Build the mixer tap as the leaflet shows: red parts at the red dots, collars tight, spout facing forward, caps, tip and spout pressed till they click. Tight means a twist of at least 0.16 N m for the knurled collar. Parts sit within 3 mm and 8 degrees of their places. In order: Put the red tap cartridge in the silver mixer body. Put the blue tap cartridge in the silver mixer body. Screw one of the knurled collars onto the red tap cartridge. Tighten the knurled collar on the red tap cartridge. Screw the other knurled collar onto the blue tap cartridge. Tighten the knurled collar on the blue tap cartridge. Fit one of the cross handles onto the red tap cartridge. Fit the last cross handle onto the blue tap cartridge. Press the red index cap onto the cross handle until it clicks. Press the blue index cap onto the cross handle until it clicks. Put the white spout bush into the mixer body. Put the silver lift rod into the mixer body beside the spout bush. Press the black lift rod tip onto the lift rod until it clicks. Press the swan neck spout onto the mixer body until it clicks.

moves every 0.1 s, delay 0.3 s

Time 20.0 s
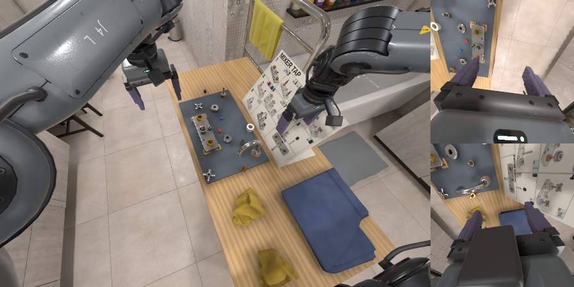C561 R564610326500600500593500536094e615518276 L461587331500600500407500464094e455526256

hold
R500498500 L500498500
R500492500e500492500 L500492500e500492500
R500483500e500483500 L500483500e499483500
R500477501e500478500 L500476501e502478500
R500474500e500477498 L500474501e505478499
R500476500e500478499 L500477500e503479500
R500479500e500479500 L500479500e500480500
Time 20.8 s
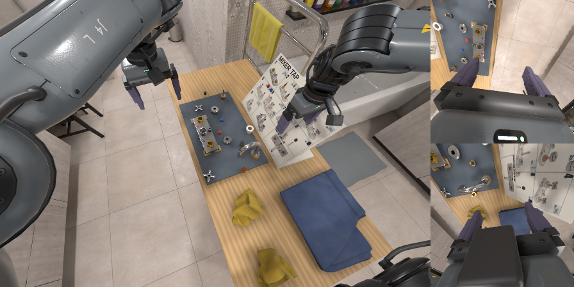C561 R559605324500600500594500535094e610514273 L456582329500600500406500465094e450522254

R500481500e500480500 L500480500e500480500
R500481500e500480500 L500481500e500480500
R500480500e500480500 L500481500e499480500
R500482500e500481501 L500482500e498480501
R500487500e501483502 L500487500e495482501
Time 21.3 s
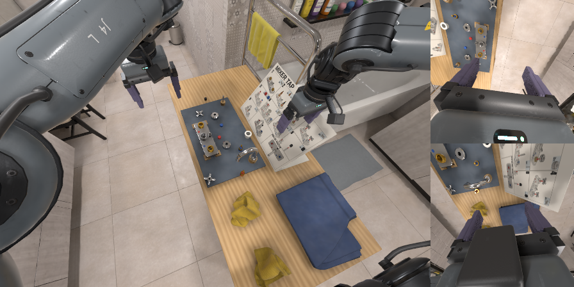C561 R568606328500600500594500535094e619515277 L465583334500600500406500465094e460523258

L500495500
hold
hold
L500498500
hold
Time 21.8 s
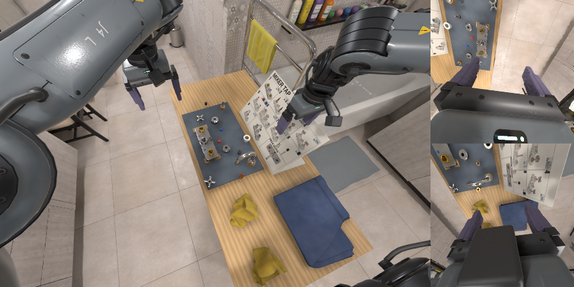C561 R563611328500600500594500535094e614519279 L460589334500600500407500465094e454527259

hold
B501502496
B503505488
B505509480
B508513472
B510517465
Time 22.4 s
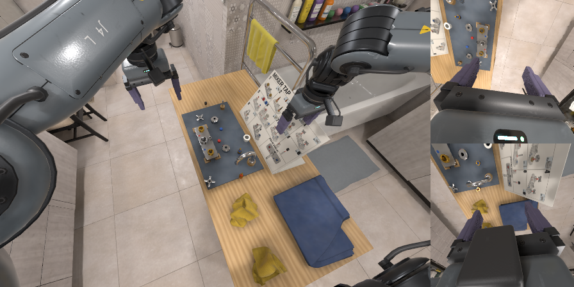C562 R567614326500600500594500533094e618522274 L465591334500600500406500467094e457530259

B512520457
B514522450
B515525444
B517528439
B519530434
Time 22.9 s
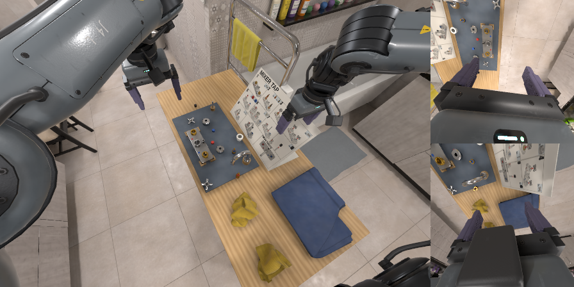C561 R567613326500600500595500532094e617521272 L464590335500600500405500468094e455529261

B521531430
B522533426
B522534422
B523535420
B523536419
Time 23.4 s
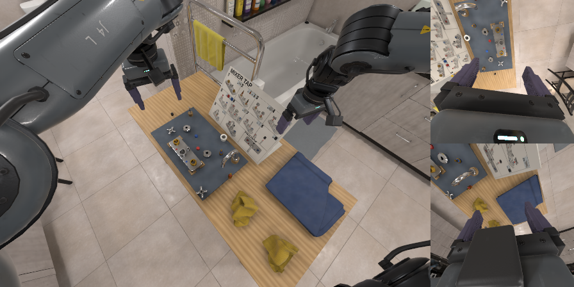C561 R567609325500600500596500529094e615517269 L465586337500600500404500471094e454525264

B523536419
B523536420
B523535421
B523534423
B522533426
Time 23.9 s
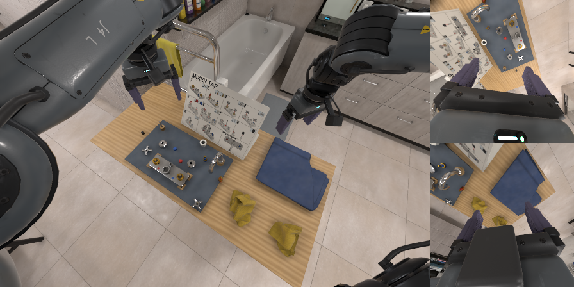C561 R565611324500600500595500530094e614519268 L463588336500600500405500470094e452527263

B520532429
B519530434
B517527439
B516524445
B514522451
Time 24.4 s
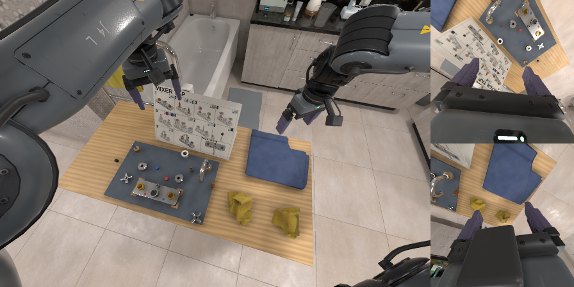C561 R567606329500600500595500530094e616514274 L465583340500600500405500469094e455522267

B511519457
B509516465
B507513473
B505509481
B503505488
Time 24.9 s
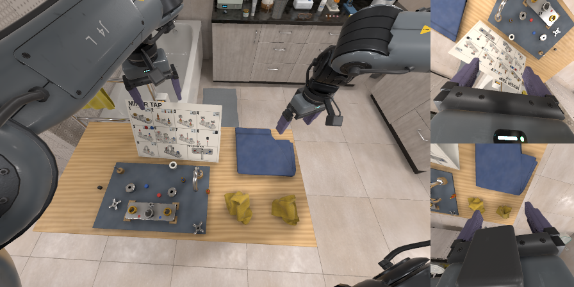C561 R561612323500600500595500533094e611520271 L458589332500600500405500467094e450528257

hold
hold
L502507496500506500460
L506516491500514500460e474489493
L511526483500525500460e465490492
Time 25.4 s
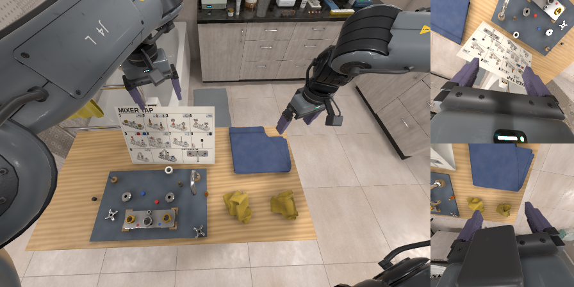C561 R564614328500600500593500536094e616522278 L461591333500600500407500464094e455529258

L516535477500534500500
L518542474500539499460
L520544472500540499460
L520546470500540500473
L520547470500539500500e489506501
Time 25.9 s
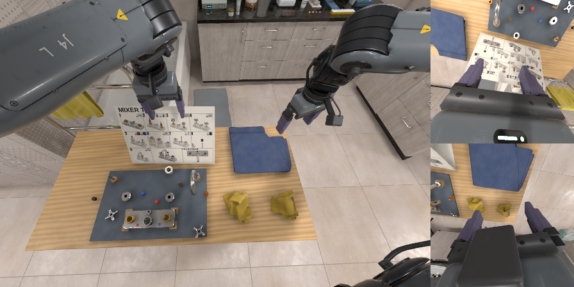C561 R564613328500600500593500536094e616522278 L467604325499600500400499507062e438527254

L520547470499539499500e496507503
L520547470499540500500
L519546471500539500500
L519547471500535499500
L519548472500526499500e509517511
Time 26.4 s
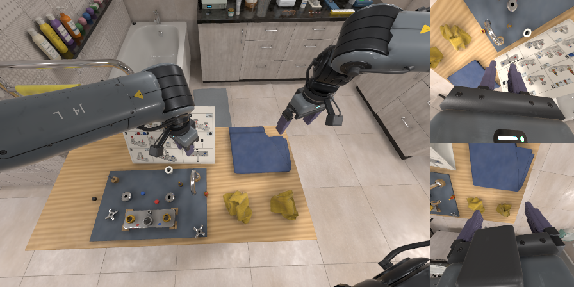C561 R565611329500600500593500536094e617519279 L479628309500600500434500575028e434529257

L518548474500516500500
L514550479500507500500
L509551485500502500500
L505546492
L502539498
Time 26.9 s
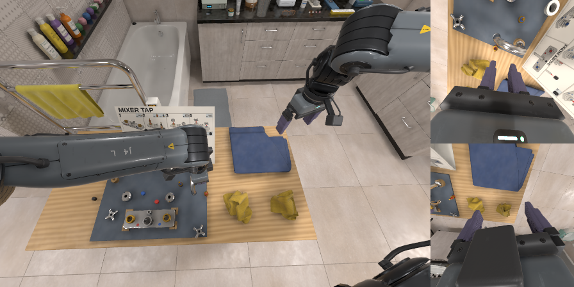C561 R565611329500600500593500536094e617519279 L490654294500600500479500598028e439541263

L500528500e497527505
L500518500e494524503
L499508501e494514501
L500502501e497503500
L500500500
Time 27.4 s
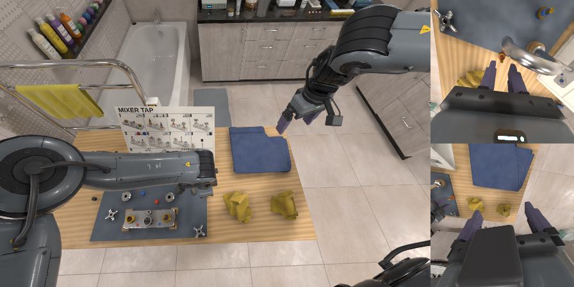C561 R564614328500600500593500536094e616522278 L490678290500600499479501598028e439560267

hold
L500501500
L500505499
L500510497
L500514498
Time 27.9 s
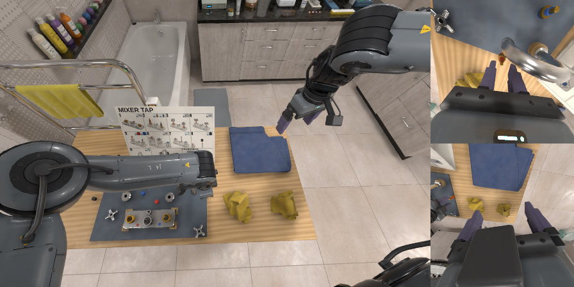C561 R565611329500600500593500536094e617519279 L492677291500600500479500598028e440559268

L500515500e498516501
L500511500e496516500
L500506500501500500472e495510500
L500502500e498504500
L500501501500500500500e500502500
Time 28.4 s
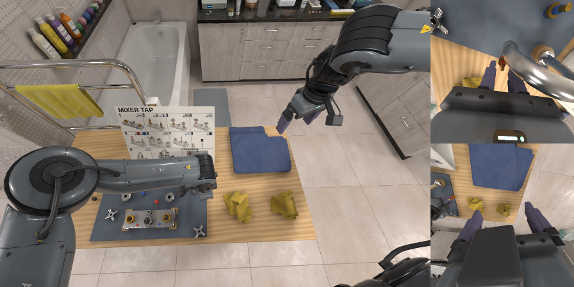C561 R564613328500600500593500536094e615522278 L490686290500600500479500598028e438568267

hold
hold
hold
L500498500
L500491500
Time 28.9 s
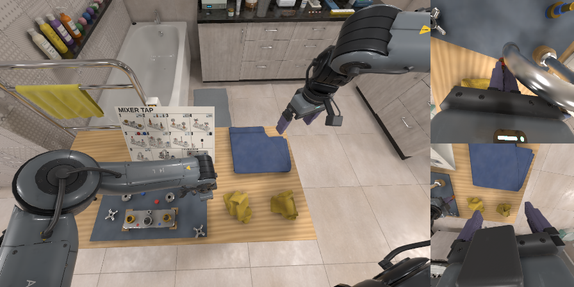C561 R565611329500600500593500536094e617519279 L492685291500600500479500598006e439567268

L500481500
L500465500
L499453499
L497445499e488459491
L493444498e487459488
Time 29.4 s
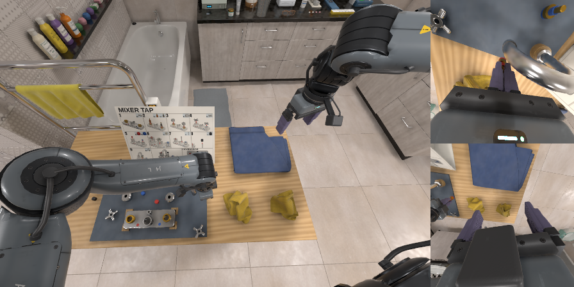C561 R565611329500600500593500536094e617519279 L492676291500600501479500598006e437561267

L481451494e477465484
L468462489e467472480
L456477485e458480476
L447490482e454489473
L443498480e454494470
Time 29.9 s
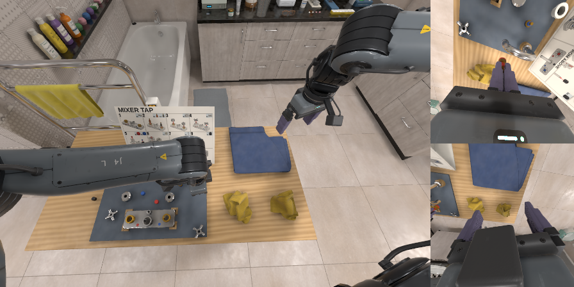C561 R564613328500600500593500536094e616522278 L482651287500600501479499598006e424544259

L443500481e454496466
L443500481e457498463
L442500481e460498460
L443500480e460505457
L444501481e459518454
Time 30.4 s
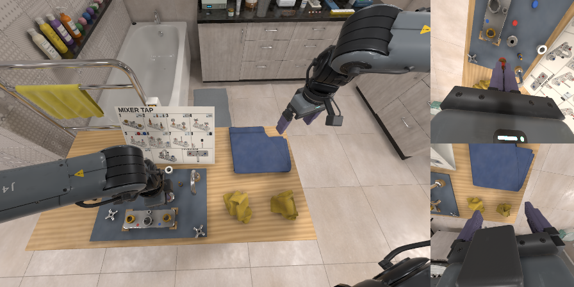C561 R564614328500600500593500536094e616522278 L451648277500600500479500598006e398541240

L445506482e462526453
L448514482e471525458
L459528486e480529472
L472540491e487533486
L486543496e493535497
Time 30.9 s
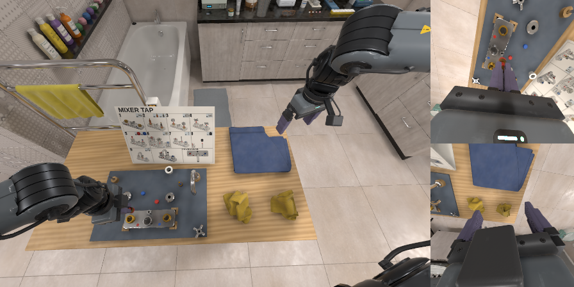C561 R565611329500600500593500536094e617519279 L422649267500600500479500598006e379547216

L495539499e498530504
L499530500
L500519500
L500509500
hold
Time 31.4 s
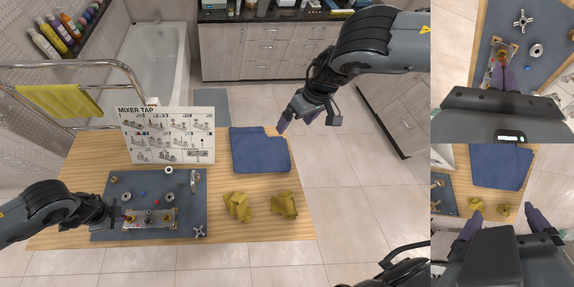C562 R564614328500600500593500536094e616522278 L412672263500600500479500598006e374566213

hold
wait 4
L500500501
hold
hold
hold
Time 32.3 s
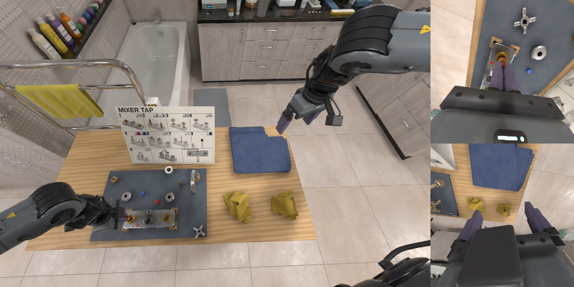C561 R565611329500600500593500536094e617519279 L414672264500600500479500598006e376564214

L501501499
L501503499
L500504499e499508498
L500505499e499510498
L500505499e499509498
L500505500e500505500
L499505500
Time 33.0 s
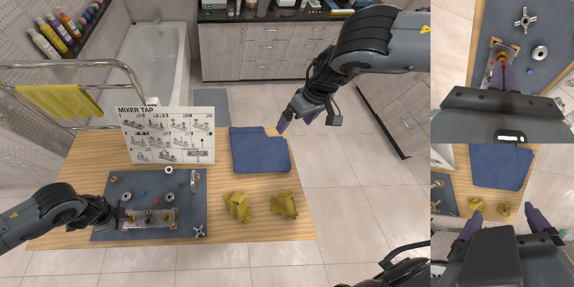C561 R565611329500600500593500536094e617519279 L414673264500600500479500598006e375567214

L500505501
L500505500
L500505500
L500505500
L500505500
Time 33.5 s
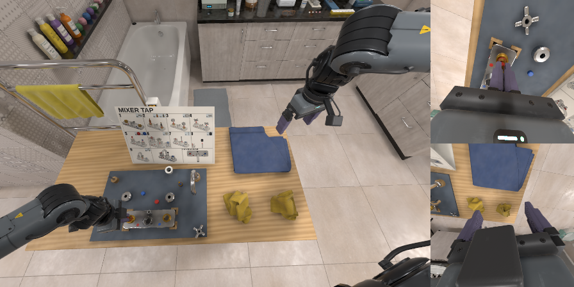C561 R564614328500600500593500536094e616522278 L412679263500600500479500598006e374572213

L500505500
L500505500
L500504500
hold
hold
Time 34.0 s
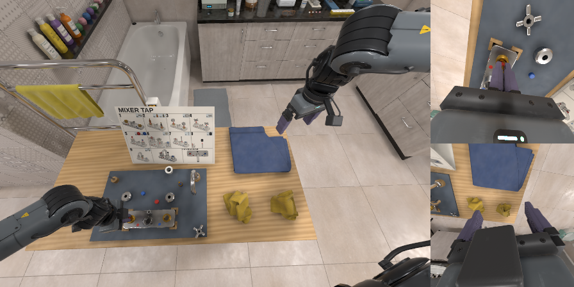C561 R565611329500600500593500536094e617519279 L414679264500600500479500598006e376571215

L500501500500500500514
hold
hold
hold
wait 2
L500496500
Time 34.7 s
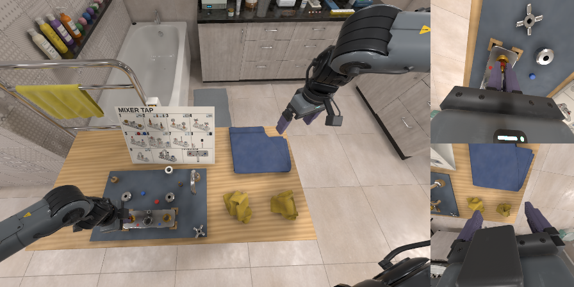C561 R564614328500600500593500536094e616522278 L412683263500600500479500598020e374574214

L500489500
L502482502
L506478505500501500500
L516480513500502500508
L529487523500503500500e515491533
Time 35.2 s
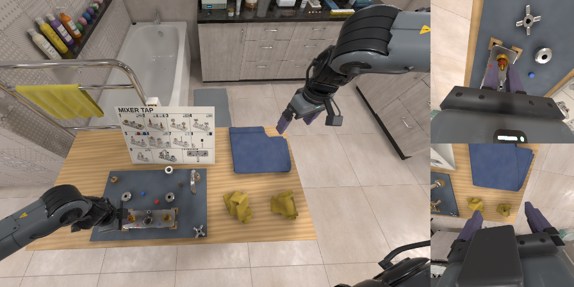C561 R565611329500600500593500536094e617519279 L414675264500600500479500598020e375569214

L540494531500504500500
L544498534500504500500
L545501535499504500500
L545501536500504500500
L545502536500505500500e537503541
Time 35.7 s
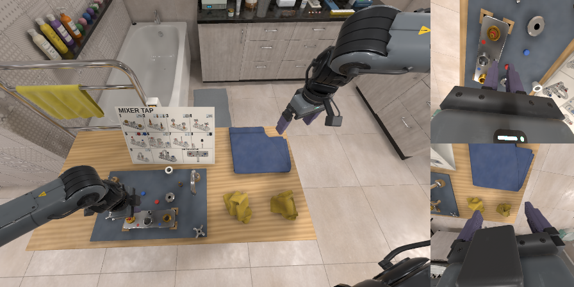C561 R564611328500600500594500535094e615519278 L429669277500600500486500599028e382566232

L544503534500505500500e540502538
L540505531501504500500e538504531
L532510526501504500500
L521514516500503500500
L510514508
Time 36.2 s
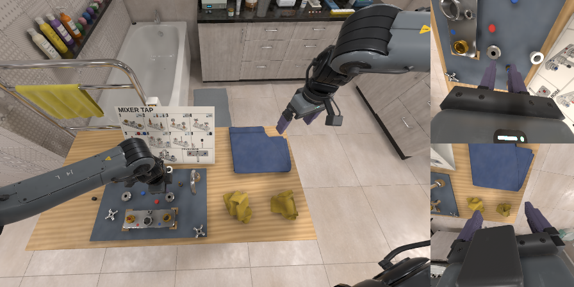C561 R565611329500600500593500536094e617519279 L455671297500600500494500600028e406568254

L503510503
hold
hold
L499500500
hold
